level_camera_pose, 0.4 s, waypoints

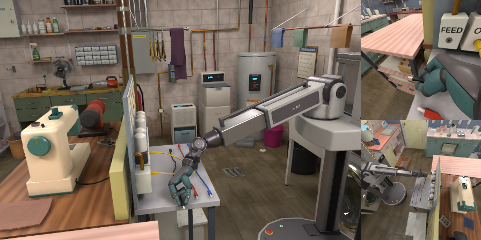R -14 580 842, 20 75 -63, -98 12 -18, 0, tips 15 37 121, 16 63 122, 7 33 80, -8 30 72, -17 31 63. Base. Camera 591, -1 30 96, 100 4 0
R497645461520575437402512482000t500500500i500500500m500500500r500500500l500500500 B500500500

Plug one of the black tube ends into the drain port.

R497642461t501507498i500493498m500499495r500499494l501500497
